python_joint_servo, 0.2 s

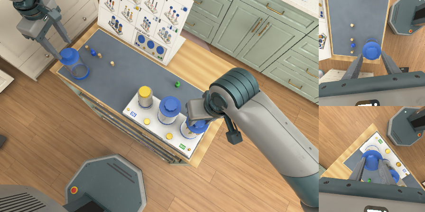R joints 98 43 -92 113 97 -91 -149, 551 -198 207, 0 0 -100, -64 77 0, 43. L joints 104 64 -100 119 96 -89 -21, 510 356 197, 0 0 -100, -97 -26 0, 62. Torso joints 797. Base. Camera 350 -139 785, 28 13 -95, 55 -83 5
right.servo_j([1.712, 0.743, -1.605, 1.980, 1.687, -1.589, -2.600])
right.gripper.move(0.043)
left.servo_j([1.817, 1.118, -1.751, 2.077, 1.681, -1.550, -0.363])
left.gripper.move(0.062)
torso.move(0.797)
base.move(0.000, 0.000, 0.000)

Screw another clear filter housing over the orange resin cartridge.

right.servo_j([1.705, 0.741, -1.606, 1.981, 1.680, -1.585, -2.599])
right.gripper.move(0.033)
left.servo_j([1.816, 1.117, -1.751, 2.075, 1.681, -1.550, -0.365])
